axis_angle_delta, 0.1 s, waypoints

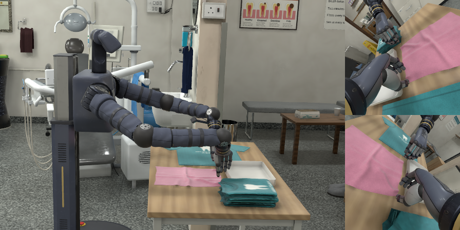R 613 -294 67, 2 8 -100, 16 98 8, 29, tips 15 24 124, 21 69 126, 4 68 125, -12 70 122, -28 71 109. L 612 -78 64, 2 -8 -100, -12 99 -8, 30, tips 15 -24 124, 21 -69 125, 4 -69 125, -13 -69 122, -27 -72 109. Base. Camera 378 -2135 705, 1 98 -21, 100 -1 3

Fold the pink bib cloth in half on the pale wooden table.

right position: -0.5 -0.5 0.6; rotation: 0.66 -0.13 -0.74 8.4; gripper: 3.0; thumb: 0.0 0.0 0.0; index: 0.0 0.0 0.0; middle: 0.0 0.0 0.0; ring: 0.0 0.0 0.0; little: -0.1 0.0 0.0
left position: -0.3 0.6 0.4; rotation: -0.64 -0.14 0.75 8.8; gripper: 3.0; thumb: 0.0 0.0 0.0; index: 0.0 0.0 0.0; middle: 0.0 0.0 0.0; ring: 0.0 0.0 0.0; little: -0.1 0.1 0.1
base: 0.0 0.0 0.0
